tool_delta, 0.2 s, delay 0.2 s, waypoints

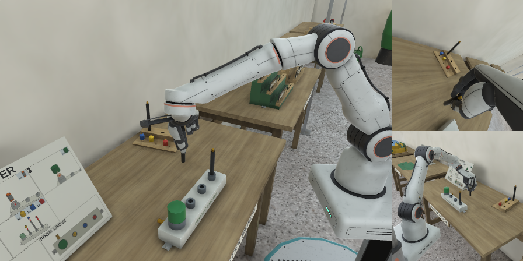R -45 541 873, 16 98 12, -17 -10 98, 5, tips 21 53 176, 34 78 177, 9 81 177, -15 60 80, -31 59 72. Base. Camera 697, 0 48 88, 100 -1 0

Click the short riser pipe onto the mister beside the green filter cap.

R499400483502501499495t501512496i499494498m500494497r500500500l501500500 B500500500
